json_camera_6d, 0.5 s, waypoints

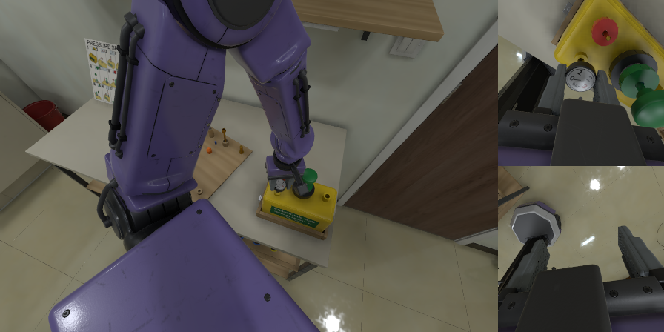R 652 364 93, 0 56 83, 67 62 -42, 94. L 94 56 616, 0 56 83, 99 -8 6, 39. Base. Head 48 56. Camera 746, 0 -56 -83
{"right": {"position": [0.652, 0.364, 0.093], "rotation": [0.744, -0.555, 0.373, 0.669, 0.616, -0.417], "gripper": 0.094}, "left": {"position": [0.094, 0.056, 0.616], "rotation": [-0.100, -0.825, 0.556, 0.995, -0.083, 0.056], "gripper": 0.039}, "base": [0.000, 0.000, 0.000], "head": [0.839, 0.977]}

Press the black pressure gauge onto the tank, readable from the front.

{"right": {"position": [0.652, 0.364, 0.093], "rotation": [0.744, -0.554, 0.374, 0.669, 0.616, -0.417], "gripper": 0.094}, "left": {"position": [0.094, 0.066, 0.630], "rotation": [-0.103, -0.826, 0.554, 0.995, -0.086, 0.056], "gripper": 0.034}, "base": [0.000, 0.000, 0.000], "head": [0.839, 0.977]}
